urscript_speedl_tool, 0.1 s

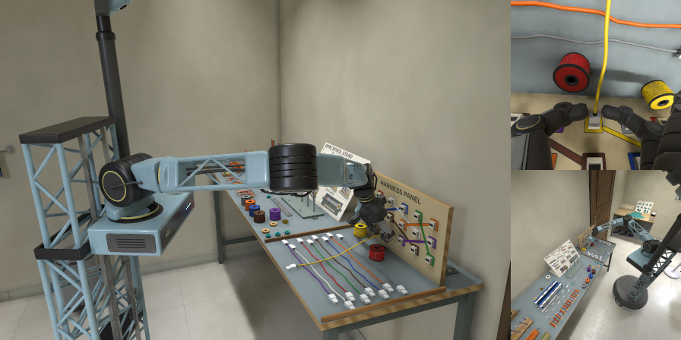R 442 655 1263, 37 91 18, -35 -5 94, 20, tips 0 -24 157, 30 126 156, 0 19 160, -30 125 157. Base. Camera 719, -1 29 96, 100 4 0

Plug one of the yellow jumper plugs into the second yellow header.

speedl(in_tool([0.005, 0.001, 0.003, 0.00, 0.00, 0.00]), a=5)
rq_move(217)
set_thumb([0.000, 0.012, -0.001])
set_index([0.000, -0.012, 0.011])
set_middle([0.000, 0.000, 0.000])
set_ring([0.000, 0.000, 0.000])
set_base([0.000, 0.000, 0.00])
